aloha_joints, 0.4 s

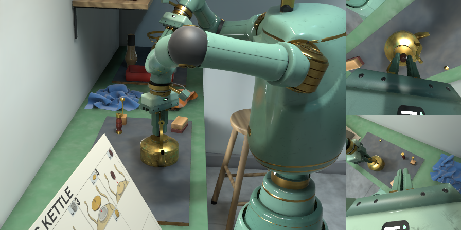R joints 67 58 -32 133 -131 102 -9, 460 -191 294, 49 45 -75, 67 -74 -1, 4. L joints 117 26 -119 111 -104 77 -167, 438 102 111, -1 0 -100, 71 71 -1, 19. Torso joints 285. Base. Camera 360 1313 681, 3 -92 -39, -100 -5 4
[2.036, 0.454, -2.072, 1.937, -1.808, 1.344, -2.923, 0.18, 1.174, 1.007, -0.555, 2.317, -2.283, 1.780, -0.166, 0.04, 0.285, 0.000, 0.000, 0.000]

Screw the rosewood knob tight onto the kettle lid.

[2.037, 0.455, -2.072, 1.938, -1.809, 1.344, -2.923, 0.31, 1.175, 1.007, -0.555, 2.317, -2.283, 1.781, -0.165, 0.06, 0.284, 0.000, 0.000, 0.000]
